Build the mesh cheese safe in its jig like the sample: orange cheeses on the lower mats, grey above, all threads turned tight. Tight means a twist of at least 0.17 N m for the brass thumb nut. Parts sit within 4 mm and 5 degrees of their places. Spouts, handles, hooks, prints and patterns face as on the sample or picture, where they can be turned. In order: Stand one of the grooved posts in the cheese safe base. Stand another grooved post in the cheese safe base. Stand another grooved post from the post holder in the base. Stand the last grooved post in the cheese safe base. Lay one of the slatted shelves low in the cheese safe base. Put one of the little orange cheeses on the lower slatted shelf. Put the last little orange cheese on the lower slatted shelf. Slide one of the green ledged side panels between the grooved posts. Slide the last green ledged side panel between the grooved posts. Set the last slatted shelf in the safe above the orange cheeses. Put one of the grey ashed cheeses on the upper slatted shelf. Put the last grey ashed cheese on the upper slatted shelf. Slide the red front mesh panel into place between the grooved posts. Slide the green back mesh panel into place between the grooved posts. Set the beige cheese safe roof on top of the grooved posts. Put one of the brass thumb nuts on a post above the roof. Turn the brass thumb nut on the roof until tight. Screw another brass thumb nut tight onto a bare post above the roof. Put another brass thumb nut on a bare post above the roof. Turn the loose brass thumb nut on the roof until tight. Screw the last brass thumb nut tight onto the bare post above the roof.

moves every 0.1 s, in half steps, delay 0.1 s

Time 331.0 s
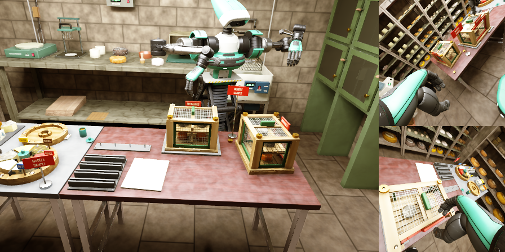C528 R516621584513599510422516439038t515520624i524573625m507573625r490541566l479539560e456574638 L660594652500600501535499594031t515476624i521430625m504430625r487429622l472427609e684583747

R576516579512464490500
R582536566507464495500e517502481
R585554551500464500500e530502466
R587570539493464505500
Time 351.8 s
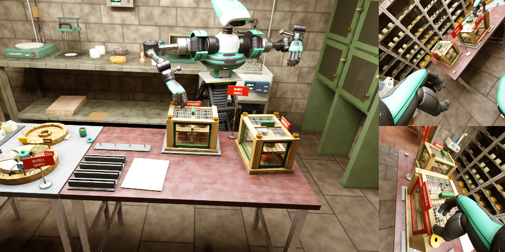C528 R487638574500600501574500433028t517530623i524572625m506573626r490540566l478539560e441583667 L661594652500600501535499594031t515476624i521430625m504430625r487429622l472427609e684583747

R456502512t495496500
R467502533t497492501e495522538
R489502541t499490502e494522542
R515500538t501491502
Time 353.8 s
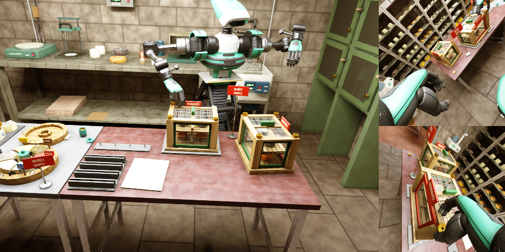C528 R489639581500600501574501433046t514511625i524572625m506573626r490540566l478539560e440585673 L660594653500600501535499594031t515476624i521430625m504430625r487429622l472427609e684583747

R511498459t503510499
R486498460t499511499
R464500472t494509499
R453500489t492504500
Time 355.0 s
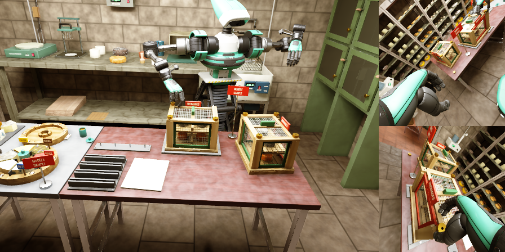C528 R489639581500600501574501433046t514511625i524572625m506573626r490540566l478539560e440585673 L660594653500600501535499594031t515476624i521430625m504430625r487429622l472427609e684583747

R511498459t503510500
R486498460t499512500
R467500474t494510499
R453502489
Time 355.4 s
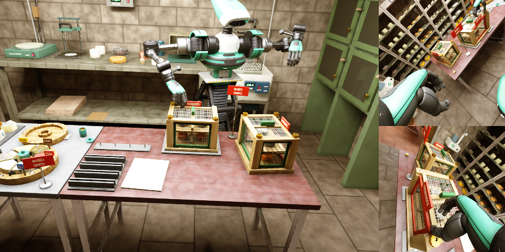C528 R489638575500600501574500433030t522527624i524572625m506573626r490540566l478539560e441583667 L661594652500600501535500594031t515476624i521430625m504430625r487429622l472427609e684583747

R455502509t491498500
R463502529t493492501
R487502541t496489502
R513500538t499488502e496516533
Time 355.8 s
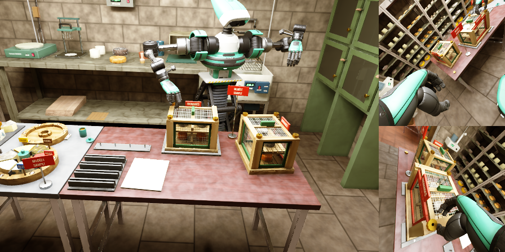C528 R482639578500600500574500433031t510527623i524572625m506573626r490540566l478539560e440585673 L660594652500600501535499594031t515476624i521430625m504430625r487429622l472427609e684583747

R518500529t503491501
R495500517t506496501
R479502510t506500500
Rt503502500
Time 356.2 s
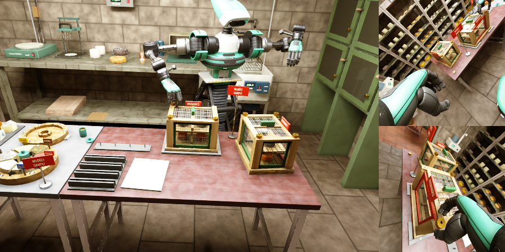C528 R482639583500600500574500433040t514517625i524572625m506573626r490540566l478539560e439587677 L660594652500600501535499594031t515476624i521430625m504430625r487429622l472427609e684583747

Rt501503500
Rt500503500
Rt500502500
R500498498
R501498486
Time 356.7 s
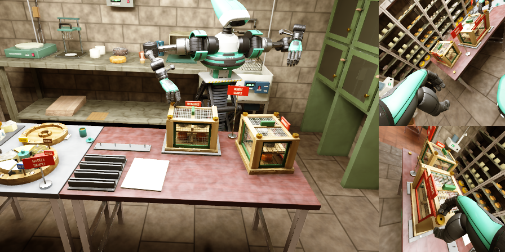C528 R481639583500600501575500433037t515521625i524572625m506573626r490540566l478539560e439587677 L660594652500600501535499594031t515476624i521430625m504430625r487429622l472427609e684583747

R506498477
R516498489
R528500509
R541498513
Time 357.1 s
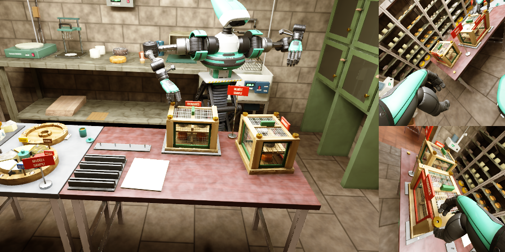C528 R483639580500600501575500433039t513519625i524572625m506573626r490540566l478539560e439586674 L660594652500600501535499594031t515476624i521430625m504430625r487429622l472427609e684583747

R545498502t503505499
R539498480t504509499
R524500463t502511499
R498500458t499510499
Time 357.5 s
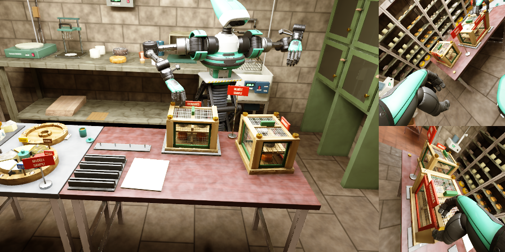C528 R490639580500600501575500433040t518518625i524572625m506573626r490540566l478539560e440584670 L660594653500600500535500594031t515476624i521430625m504430625r487429622l472427609e684583747

R473500466t497506499
R459500485t497502499
R456500502t497499500
R464502523t497495501
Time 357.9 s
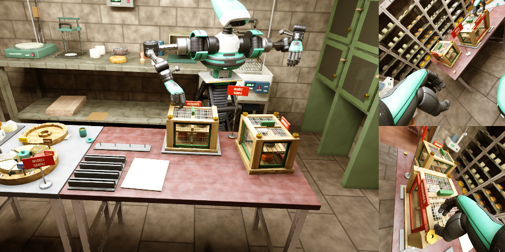C528 R486638574500600501575500433027t516530622i524572625m506573626r490540566l478539560e441583668 L660594652500600501535499594031t515476624i521430625m504430625r487429622l472427609e684583747

R476502537t498492502
R488504543t500490502e494522546
R494504542t503488502
R499500529t505491502
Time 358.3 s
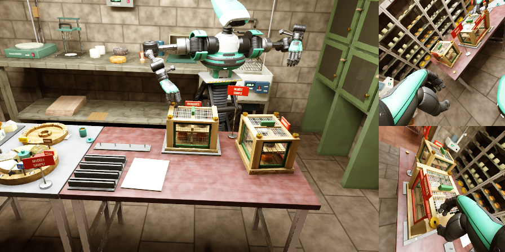C528 R481639580500600501575500433034t511524624i524572625m506573626r490540566l478539560e439587676 L660594652500600501535499594031t515476624i521430625m504430625r487429622l472427609e684583747

Rt503498500
Rt501501500
Rt500503500
hold
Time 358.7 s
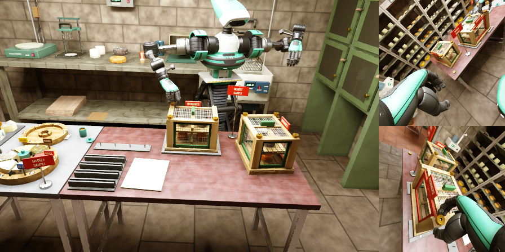C528 R481639583500600500574500433038t515520624i524572625m506573626r490540566l478539560e439587677 L660594652500600501535499594031t515476624i521430625m504430625r487429622l472427609e684583747

Rt500501500
Rt500503500i500498501m500496500
Rt500509500i500493501m500491500
Rt500506499i500494500m500498499
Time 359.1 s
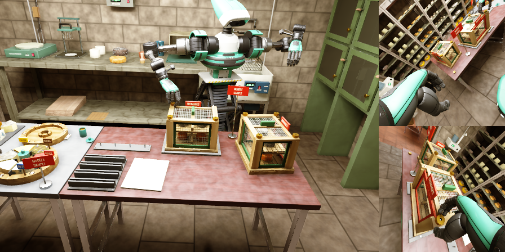C528 R481639583500600501575500433030t515524625i524570626m506569626r490540566l478539560e439587677 L660594652500600501535499594031t515476624i521430625m504430625r487429622l472427609e684583747

Rt501512497i499494498m500494498r500500499l501500499
Rt500502500i500496500m500497500r500500501l501500500
Rt500497500i500501500m500496500
Rt500507498i500497499m500498499r499500500
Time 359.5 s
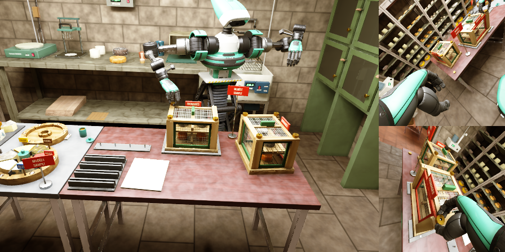C528 R481639583500600501575500433023t515528624i524566625m506565625r490540566l479539559e439587677 L660594652500600501535499594031t515476624i521430625m504430625r487429622l472427609e684583747

Rt502524491i498489496m500491495r500500497l500500498
Rt503528490i498487496m499488495
Rm499488495r500500497l501500497
R500498500500506500500t503526490i498486496m500487495r500500497
R500500500500534500500t503527489r500500497l501500498
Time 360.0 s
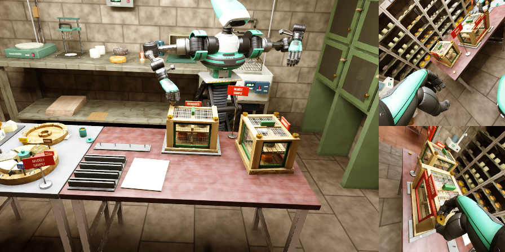C528 R481639583500600501574500433018t515531623i523564625m505564624r490540563l479540557e439587677 L660594652500600501535499594031t515476624i521430625m504430625r487429622l472427609e684583747

R500500500500568500500t503528489i498485495m500486494r500500497l500500498
R500500500498586500500t504529488r500500497l500500498
R500500500500590500500t506530487m499484493l500500498e499498518
R500500498500590500500r500501497l500501498
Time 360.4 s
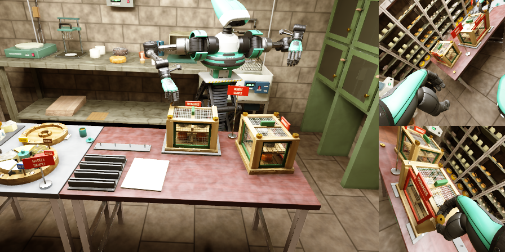C528 R481639583500600500538500407018t512531623i524563625m507565625r490540559l479540554e439586683 L660594652500600501535499594031t515476624i521430625m504430625r487429622l472427609e684583747

R500500498500586500500t509530487l500501498
R498498498498558500500t510532486i497485494m498483492
Rt511531487i497486495r500501499l500501499
R498500498500506500500t511529488i497487495m499484493l500501499
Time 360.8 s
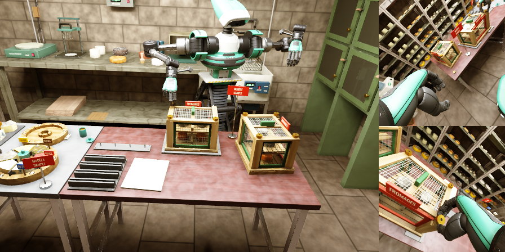C528 R482639583500600500491500400017t510531623i524562625m506565625r490541557l478541552e439586681 L660594652500600501535499594031t515476624i521430625m504430625r487429622l472427609e684583747

Rt511528489i497488496m500485494r500502499
Rt512527489
R496500499502526500500i498489496e501502486
R498500498502568500500t512526490m498486494
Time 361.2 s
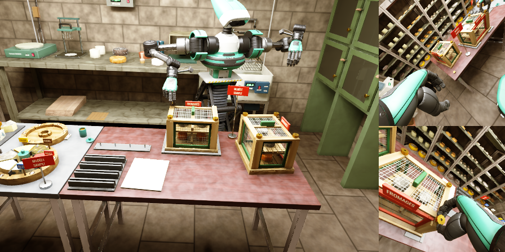C528 R482639583501600500490500401018t511531623i524563625m507565625r490543556l478542551e439586679 L660594652500600501535499594031t515476624i521430625m504430625r487429622l472427609e684583747

R498500498500578500500t511525490r499501500
R498500498498548502500t512525490
hold
R498498500500504500500
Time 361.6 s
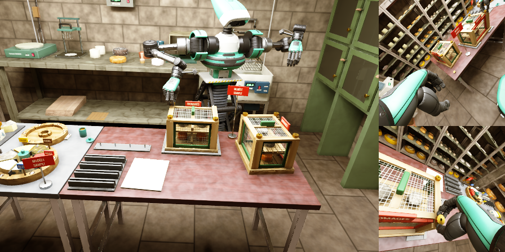C528 R481639583500600500453499412018t511531623i525563625m506564625r490543556l478542551e440584672 L660594652500600501535499594031t515476624i521430625m504430625r487429622l472427609e684583747

Rt513526490m500488495
hold
R500500498502506500500t513527489i496487495
R500500498502532500500
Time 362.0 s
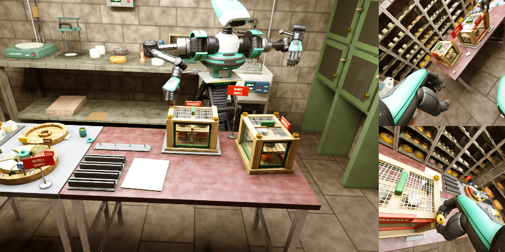C528 R481639583500600500451500413018t513530624i525563625m506564625r490543556l478542551e440584672 L660594652500600501535499594031t515476624i521430625m504430625r487429622l472427609e684583747

R500500498500554500500
R498500500500546500500t510529488i497487495m499487494
R498500500500522500500t510531486i498487495m499485493
Rt512532486i498486495
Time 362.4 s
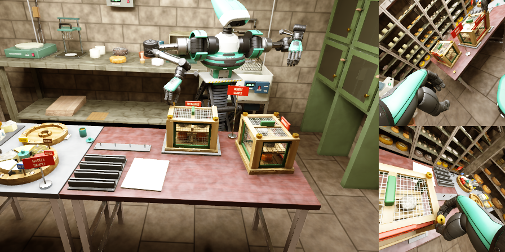C528 R482639582500600500431500428018t514531624i523562624m505564625r490543556l478542551e441582664 L661594652500600501535499594031t515476624i521430625m504430625r487429622l472427609e684583747

Rm500484493
hold
Rt506517495i498493498m500492497
Rt499500500i499500500m499500500
Rt498499500i500501500m499501500
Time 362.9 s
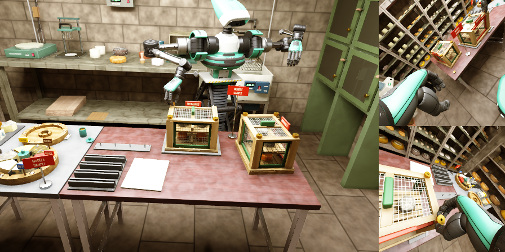C528 R482639582500600500430500428019t514529624i524562624m506565625r490543556l478542551e442582664 L660594652500600501535499594031t515476624i521430625m504430625r487429622l472427609e684583747

R496500503t500499500i500502500m500501500
Rt501499500i500502500m500502500
Rt500499500i500503500m500503500
Rt500494500i500507500m500505500r500498503l501498502
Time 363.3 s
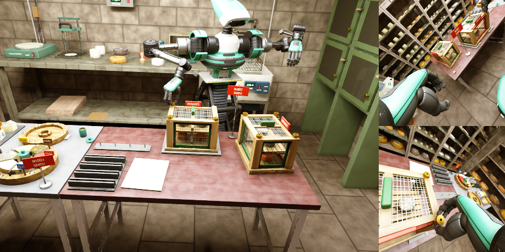C528 R481639583500600500430500429024t514527624i525565625m505567625r490543556l478542551e441582664 L660594652500600501535499594031t515476624i521430625m504430625r487429622l472427609e684583747

Ri499508500m501504500r500499503l501497503
Rt501496500i499505501r500498506l500498505
Rt501499500i499501501
Rl500500502
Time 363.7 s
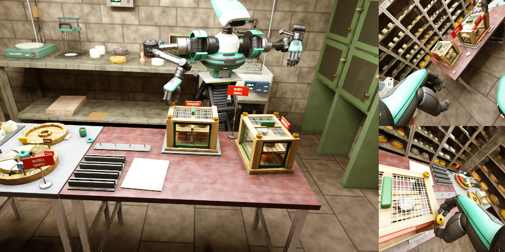C528 R481639583500600500430500429035t514522624i524573625m506571625r490541561l478539555e441582664 L660594652500600501535499594031t515476624i521430625m504430625r487429622l472427609e684583747

Ri500499500r500500502l501500502
Rr500500502
Rr500500502l501500502
Rr500500502
Rl500500502
Rr500499501
R500500500500492500500
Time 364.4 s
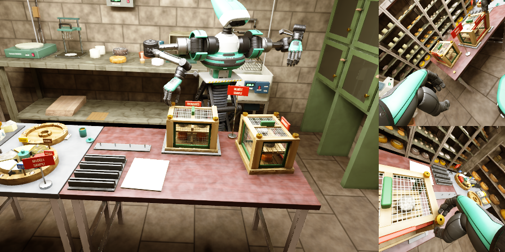C528 R481639583500600500430500429034t515522624i524571625m506571625r490541566l478539560e441582664 L660594652500600501535499594031t515476624i521430625m504430625r487429622l472427609e684583747

R500500500500454500500
R500500500500418500500e486526578
R498498502500432500500
R498498502498468498500
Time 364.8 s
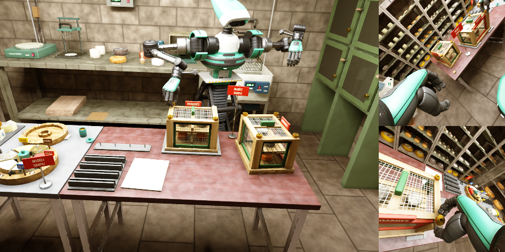C528 R481639583500600501462501407034t515522624i524571625m506571625r490540566l478539560e439585674 L660594652500600501535499594031t515476624i521430625m504430625r487429622l472427609e684583747

R500498500
hold
hold
hold
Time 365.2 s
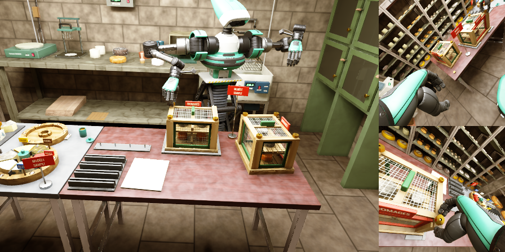C528 R481639583500600500465500406034t515522624i524571625m506571625r490540566l478539560e439585676 L660594652500600501535499594031t515476624i521430625m504430625r487429622l472427609e684583747

Rt500502500i500497500m500498500
Rt500508500i500491500m500492500
Rt500503500i500498500m500499500
Rt501516496i499492498m500493497r500501498l501501498
Rt500502500i500499500m500496500r500501500l501500500
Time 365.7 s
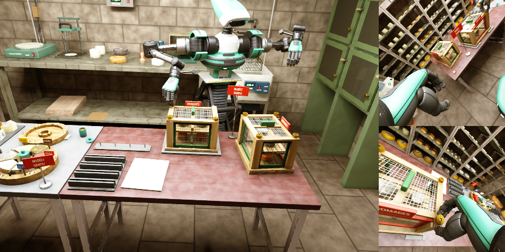C528 R481639583500600500465500406025t515527624i524566625m506567625r490540566l478539560e439585676 L660594652500600501535499594031t515476624i521430625m504430625r487429622l472427609e684583747

Rt500497501i500501500m500497501r500500501
Rt501510498i500495499m500497499r500499500l500500499
Rt503526491i498487496m500491495r500500497l500500498
Rm500491495l501500497
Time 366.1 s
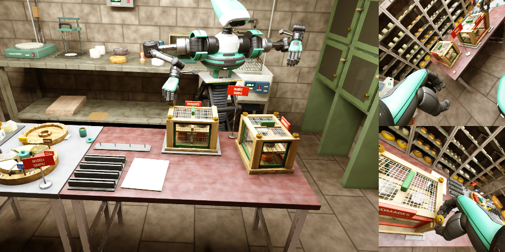C528 R481639583500600500465500406020t515529624i524564625m506564624r490540565l479539558e439585676 L660594652500600501535499594031t515476624i521430625m504430625r487429622l472427609e684583747

Rm499490496r500500497
Rt503525490i498487496r500500497l501501497
hold
R500500498500506500500r500500497l500500498
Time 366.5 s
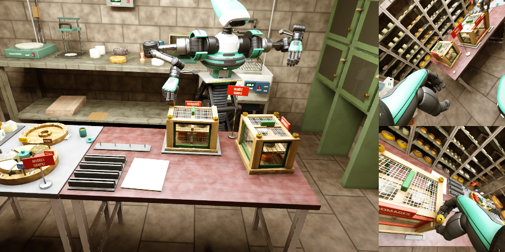C528 R481639583500600500465500406019t514531623i523565625m505564624r490540561l479540555e439585676 L660594652500600501535499594031t515476624i521430625m504430625r487429622l472427609e684583747

R500500498502538500500r500501497l500500498
R502500498502574500500t504526490i499485495m500489496l500500498
R500500498500596502500t505530487i498483494m500487494r500501498l500501498
R500500498500596502500t508532486m500485493r500501498
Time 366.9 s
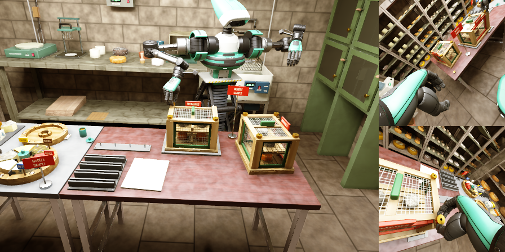C528 R482639583501600500430501428017t509531623i524562625m506564624r490541558l479540553e441582664 L660594652500600501535499594031t515476624i521430625m504430625r487429622l472427609e684583747

R498498500500564502500t512535484i497484494m500483492l500501499
Rt516534484i497486494r499501499l500501499
Ri497488495r499501499
Rt519531486i497489495m498483492
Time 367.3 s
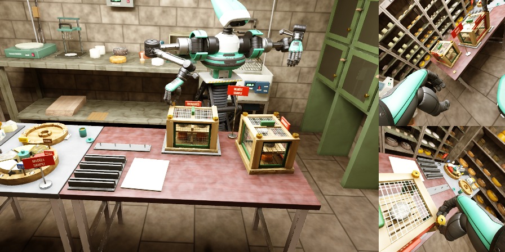C528 R482639582500600500413500450015t505532622i525560624m508565624r490542556l478541551e444580656 L660594652500600501535499594031t515476624i521430625m504430625r487429622l472427609e684583747

Rt520529487m497484492r500501499
Rt510515496i498494498m498491497
Rt499500500i500499500m501500500r500499500
Rt499499500i500501500m501501500r500499500
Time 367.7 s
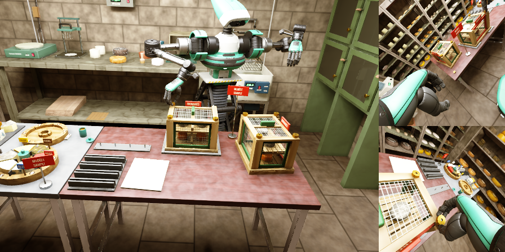C528 R482639582500600500414500450017t505531622i525560624m507566625r490542556l478541551e444580656 L660594652500600501535499594031t515476624i521430625m504430625r487429622l472427609e684583747

Rt500499500i500502500m501501500
Rt501499500i499502500m500502500
Rt501498500i499502500m500502500
Rt505492500i499507500m500506500r500499502l500499503
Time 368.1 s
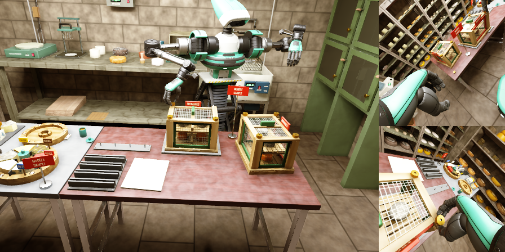C528 R481639583500600500413500450022t505529623i525564625m508568625r490542556l478541551e444580656 L660594652500600501535499594031t515476624i521430625m504430625r487429622l472427609e684583747

Rt507493501i499509500m499504500r500499506
Rt507495502i499507501m499501501r500499505l501498504
Rt505499501i499502500m499499500l501499504
Rt503500501i500499501r500500502l501499504
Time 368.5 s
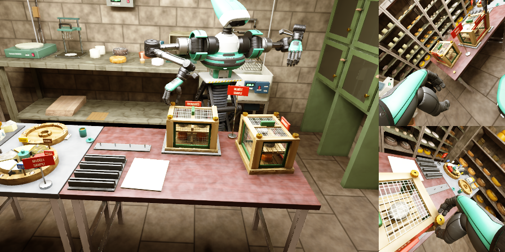C528 R481639583500600500413500450035t513522624i524572625m507571625r490540561l479539556e444580656 L660594652500600501535499594031t515476624i521430625m504430625r487429622l472427609e684583747

Rt502500500i500499500r500500502l500500504
Rr500500502l500500502
Rt501500500r500500502l500500501
Rr500500502
Rr500500502
hold
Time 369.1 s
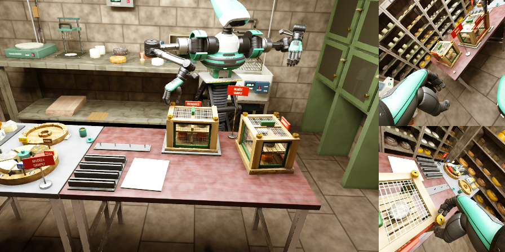C528 R481639583500600500413500450034t515522624i524571625m507571625r490540566l478539559e444580656 L660594652500600501535499594031t515476624i521430625m504430625r487429622l472427609e684583747

R500500500500496500500
R500500500500466500500
R500500500500434500500
R498500502500414500500e478528588
R498498502500416498500
